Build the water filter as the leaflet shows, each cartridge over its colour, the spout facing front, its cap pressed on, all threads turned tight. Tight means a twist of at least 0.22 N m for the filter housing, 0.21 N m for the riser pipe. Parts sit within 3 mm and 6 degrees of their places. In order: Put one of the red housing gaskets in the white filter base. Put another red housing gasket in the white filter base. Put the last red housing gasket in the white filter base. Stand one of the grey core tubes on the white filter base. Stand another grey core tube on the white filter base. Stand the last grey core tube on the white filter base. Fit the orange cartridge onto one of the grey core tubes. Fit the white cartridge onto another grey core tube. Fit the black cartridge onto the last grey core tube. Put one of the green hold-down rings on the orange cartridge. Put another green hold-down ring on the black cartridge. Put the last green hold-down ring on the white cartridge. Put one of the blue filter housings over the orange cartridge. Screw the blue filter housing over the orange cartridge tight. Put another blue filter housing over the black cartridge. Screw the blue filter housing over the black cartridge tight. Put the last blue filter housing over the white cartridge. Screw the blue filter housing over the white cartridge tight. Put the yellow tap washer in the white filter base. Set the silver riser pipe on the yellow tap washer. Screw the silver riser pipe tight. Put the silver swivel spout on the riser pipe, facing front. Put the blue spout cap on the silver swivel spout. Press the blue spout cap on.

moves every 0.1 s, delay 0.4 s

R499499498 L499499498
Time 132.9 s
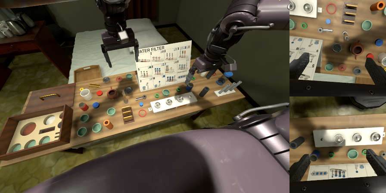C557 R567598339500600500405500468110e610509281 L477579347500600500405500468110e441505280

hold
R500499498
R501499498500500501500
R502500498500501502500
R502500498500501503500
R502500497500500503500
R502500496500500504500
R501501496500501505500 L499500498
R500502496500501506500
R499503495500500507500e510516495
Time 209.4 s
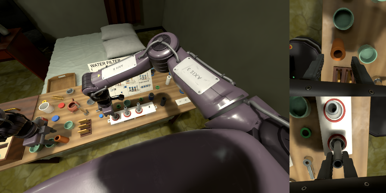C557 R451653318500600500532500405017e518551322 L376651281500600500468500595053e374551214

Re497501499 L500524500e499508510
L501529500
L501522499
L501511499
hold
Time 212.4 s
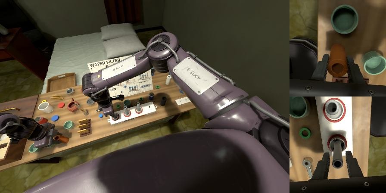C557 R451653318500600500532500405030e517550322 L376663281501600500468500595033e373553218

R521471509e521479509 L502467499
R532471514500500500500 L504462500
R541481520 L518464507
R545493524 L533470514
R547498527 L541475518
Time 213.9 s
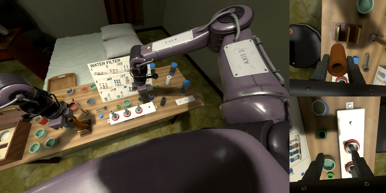C557 R500641348500600500532500405053e565537330 L414631298500600500468500595033e377539242

R539506534e514515499 L546488519e531485538
R539507535e508514500 L547493520e532494538
R536506536e503514501 L547499519e534498537
R536506536 L546502519
R535505537 L547503519
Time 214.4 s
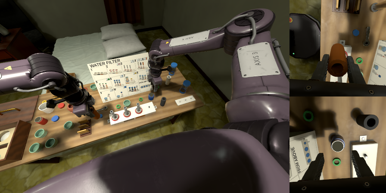C557 R521645367500600500532500405053e576541328 L439623309499600500468500595033e391527263

R534505537e485518506 L547503519
R532505536e477519506 L546504519
R527505530e472520508 L546505519
R519502524e470520507 L544506518
R509501511e478515504 L536506515
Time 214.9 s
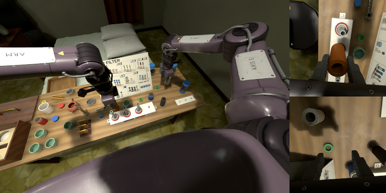C557 R541649388500600499533500405053e574548329 L465623320500600500468500595033e410528282

R502498502 L526505510
L513503504
hold
hold
hold
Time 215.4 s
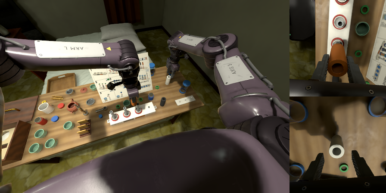C557 R552651401499600499533500405053e565555330 L488626330500600500468500595033e431532291

hold
L500499499
R500499496
R499499495
hold
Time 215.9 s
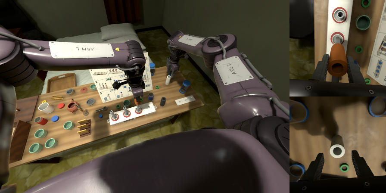C557 R552651401500600500532500405053e565555331 L490627331500600500468500595033e432532291

R499498496
hold
hold
L495504497502499493500
L490508495504499486500
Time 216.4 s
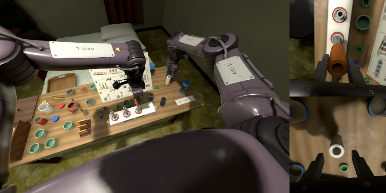C557 R551651400500600500532500405053e566554331 L490627331500600500468500595033e432532292

L488509494505500483500
L490507495505500484500
L495505496504500491500
L500503498502500497500
L505501500
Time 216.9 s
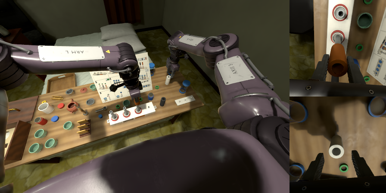C557 R551651400500600500532500405053e566554330 L487630330513599504468500595033e416536287

L505500501499500501500
L504501500498500505500
L503502500497500509500e529491512
L504503500496500512500
L505504501496500514500
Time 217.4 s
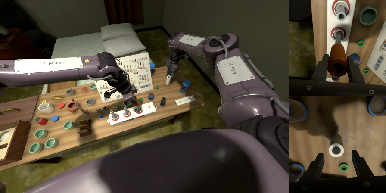C557 R552651400500600500532500405053e566554331 L487632330524597508468500595033e411540286

L505511500497500512500
L503521499498500508500
L500534499
L499541499500500501500
L498531498
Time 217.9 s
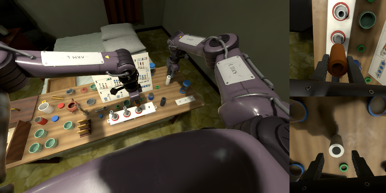C557 R552651400500600500532500405053e566554331 L490634331505600502468500595033e430537292

L500515499501501500500
L500505499501508500500
L500502498500515500500
L499501498500518499500e505494500
L499503498500518499500
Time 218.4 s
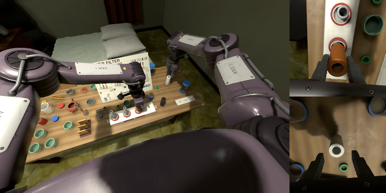C557 R551651400500600500532500405053e566554330 L490651331500600500468500595033e436547294

L499504498500518500500
L500505499499517501500
L499505499499511501500
L499505498
L499505498500501500500
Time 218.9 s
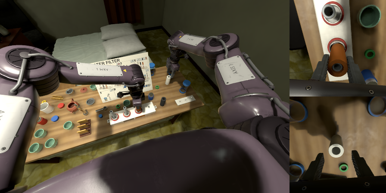C557 R551651400500600500532500405053e566554331 L490652331501600501495499600033e437543295

hold
L499504498
L499498498
L500491498
L500490499
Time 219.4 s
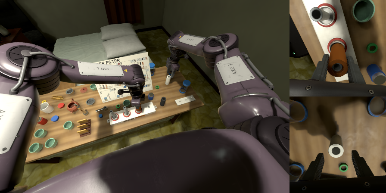C557 R551651401500600500532500405053e566554331 L490652332500600500509500600033e438543295

hold
L499498498
hold
hold
hold
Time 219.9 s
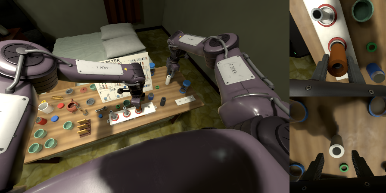C557 R551651400500600500532500405053e566554330 L490649331500600500509500600033e437541294

L499500498
L498500498
hold
L498499498
L499499498
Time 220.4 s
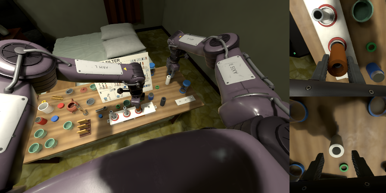C557 R551651400500600500532500405053e566554330 L490649331500600500509500600033e437541294

hold
L500500499
L500504498
L500506498500497500500
L500505498500489500500
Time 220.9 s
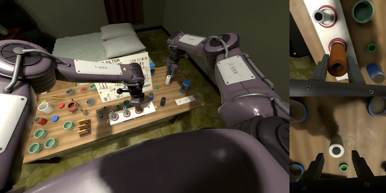C557 R551651400500600500532500405053e566554330 L490649331500600500509500600033e437541294

L499503498500483500500
L499501498501482500500
L499501498501482500500
L500502498500482500500e501505501
L499502499500486500500
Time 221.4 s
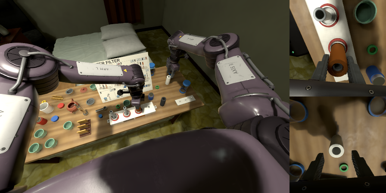C557 R551651400500600500532500405053e566554330 L490652331500600500498500600033e436544295

L499501499500493500500
hold
hold
hold
L500505498
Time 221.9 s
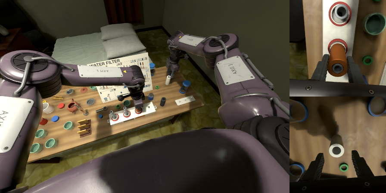C557 R551651400500600500532500405053e566555331 L490654330500600500468500595033e436548295

L500510498
L500507499
hold
hold
L499500498
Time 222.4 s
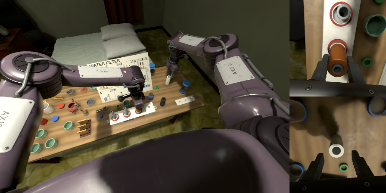C557 R551651400500600500532500405053e566555331 L490656330500600500468500595033e436549295

hold
hold
R499506499 L499500498500500500514
R499514500
R499523499
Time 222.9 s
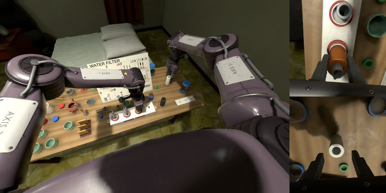C557 R551651400500600500532500405053e566555331 L490657331500600500468500595033e436549295

R499528498
R500522497
R500510497
R499502496
hold
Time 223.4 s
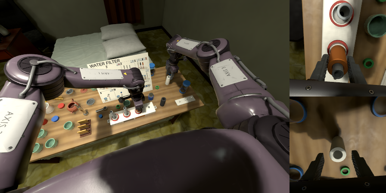C557 R551660401500600499532500405053e559563331 L490657331500600500468500595047e436550295

hold
R500498496500500500476
hold
R500499496
hold
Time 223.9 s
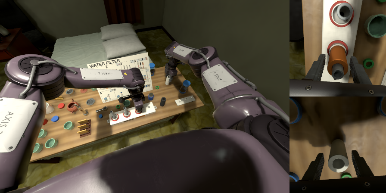C557 R551664401500600500532500405053e558565330 L490657330500600500468500595047e436550295

hold
R500498496501500500492
hold
hold
R499498496500500500504
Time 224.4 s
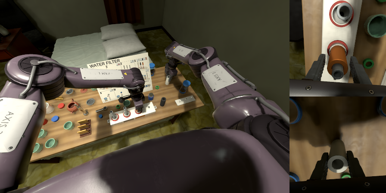C557 R551665401500600500532500405034e557565330 L490657331500600500468500595047e436550295

hold
hold
hold
hold
hold
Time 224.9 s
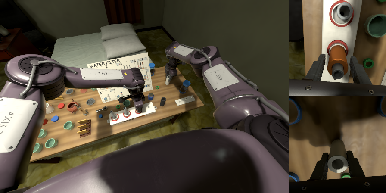C557 R551664401499600500533500405034e559565330 L490657331500600500468500595047e436550295

hold
hold
hold
hold
R500487496 L496489498
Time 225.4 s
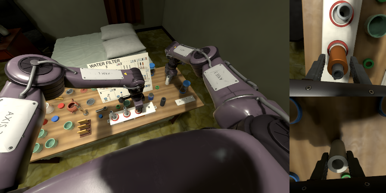C557 R551664401499600500533500405034e559565330 L490657331500600500468500595047e436550295

R500476496 L492477497
R500466496 L482467495
R497463493 L472464492
R484467483 L463468490
R469475472 L456476489e465481484
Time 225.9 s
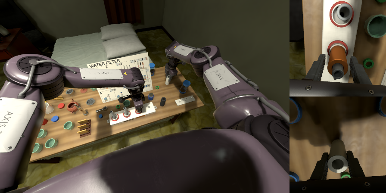C557 R551661401500600500533501405034e562561330 L489654330500600500468500595047e433547294

R462479467 L452485488e464485481
R461481466 L450492487e464490479
R460483465 L450495487
R460484466e494491501 L449496488
R460485467e489487502 L449497488
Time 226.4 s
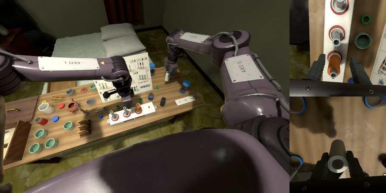C557 R542645394500600501532501405034e574549329 L470638326500600501468499595047e414535286

R460485466e487486502 L449498488
R460485465e483489503 L449500487
R460486465e479487503 L450501487
R460487466e476488503 L450502488
R461487466e475491503 L450503488e478511472
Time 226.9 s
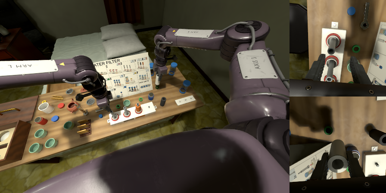C557 R521636376500600501532501405033e574542329 L443636320500600500468500595047e395532271

R460488466e471489502 L451505488
R460489466e468488501 L451506488e484514474
R460490466e467491500 L450505488e485516473
R460490466e465489497 L451506488e488512478
R461491466e463490496 L452507488
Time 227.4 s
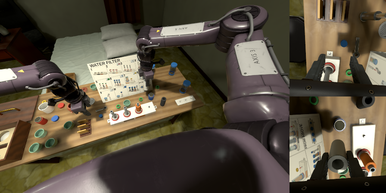C557 R499629357500600501532501405033e563535330 L416637314500600500468500595047e382535254

R462492466e463496495 L453507489e493511484
R461496466e462501495 L461506491e495512488
R461500467 L472505492
R461503467 L486502496
R462505467
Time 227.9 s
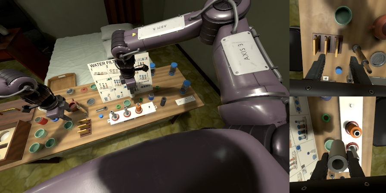C557 R477624339500600501532500405033e545530328 L388641307500600500468500595047e376541240

R469506472
R478506479
R489503489
hold
hold
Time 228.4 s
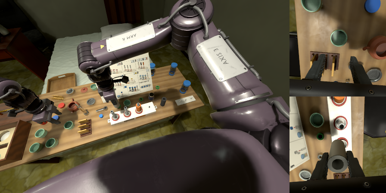C557 R456626321500600500533500405033e525533323 L378644305500600500468500595047e376543237

hold
hold
hold
R501500500
R502500502 L502499499
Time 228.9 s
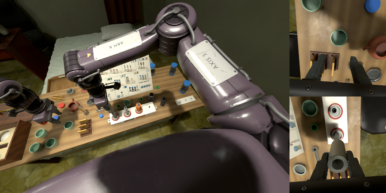C557 R451627317500600500532500405033e522534322 L378643305500600500468500595047e375543237

L503499500
hold
hold
hold
R506504501497500507500
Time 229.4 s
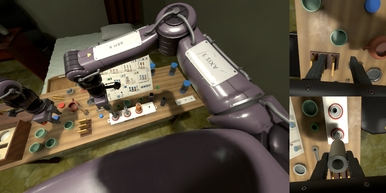C557 R451627318500600500533500405033e522534322 L378643305500600500468500595047e376543237

R511508502495500513500e539509518
R513509503494500516500
R511507502495500516500
R506505501497500510500
R501503499 L500499498
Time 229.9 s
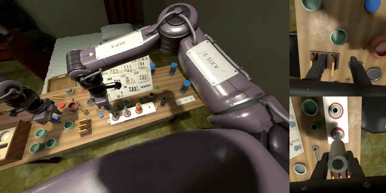C557 R453629318493600498532500405033e531536327 L379644305500600500468500595047e376543238

R497501497
R496500497
R497501498502500496500
R498503499503501491500
R496503498504501487500
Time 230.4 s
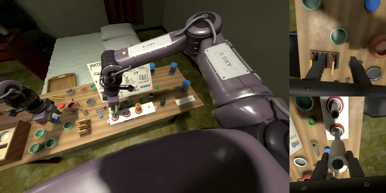C557 R455632319476597491533500405033e542541330 L378643305500600500468500595047e375543237

R495505497505500486500
R496512497504499489500
R498521498503500493500
R501534499502500496500
R502541500e487522496
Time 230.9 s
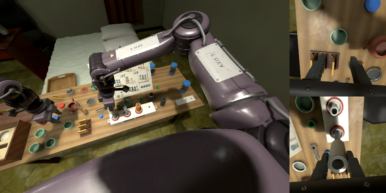C557 R452633318490599496532500405033e526539325 L378643305500600500468500595047e375543237

R502531500e493516498
R501515499500499501500e495507498
R501505498500493500500e497502499
R501502499500486500500e495499497
R501502500500482500500
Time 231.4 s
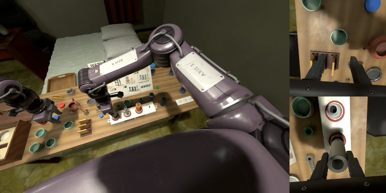C557 R451649318501600500532500405033e518547322 L379643305500600500468500595047e375543237

R501501500500481500500
R502502499500482500500
R502502499500484500500
R502501499500490500500
hold
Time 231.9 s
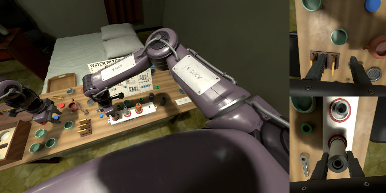C557 R451653318500600500552500415033e516547321 L379643305500600500468500595047e375543237

hold
R501505500
R501510499
R501507499
hold
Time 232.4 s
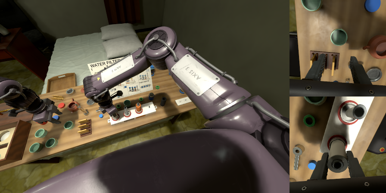C557 R451654318500600500568500426033e515546321 L379643305500600500468500595047e376543237

hold
R502500499500499501513
hold
R501500499500500500500
R501500499
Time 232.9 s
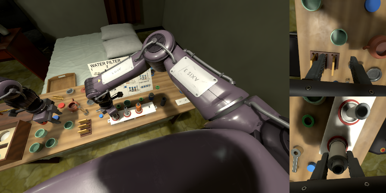C557 R451657318500600500568500426033e515548320 L379643305500600500468500595047e375543237

hold
hold
hold
hold
R502497500
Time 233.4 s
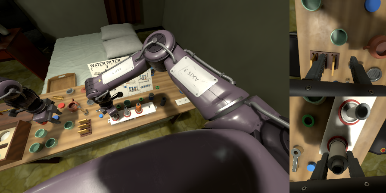C557 R451657318500600500568500427033e515548321 L379643305500600500468500595047e375543237

R505489501
R509479502500501500507
R516468504500503500500
R523462507500503500500e524473508
R534471511500504500500
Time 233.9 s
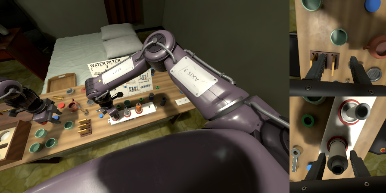C557 R451656318500600500568500427046e516547321 L379643305500600500468500595047e376543237

R544485514500506500500
R549494516500507500500
R550498516500507500500e541494508
R550500516500507500500
R549500516500507500500
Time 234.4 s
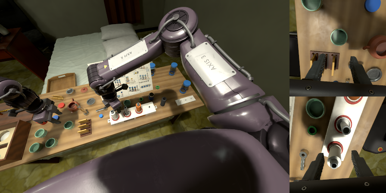C557 R464641322500600500563500423053e533535327 L379643305500600500468500595047e376543237

R549501515500506499500
R549503515500506499500
R548507516500507500500e538501496
R548511516500507500500e537505495
R548513516500506500500e539516494
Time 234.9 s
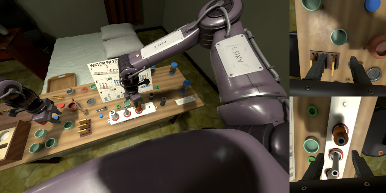C557 R490640332500600500552501415053e557533330 L378643305500600500468500595047e375543237

R547513515500506500500e543521491
R548513516500507500500e540520488
R546512515500507500500e534518487
R539510512500505500500e529517487
R529507509500504500500e520514490
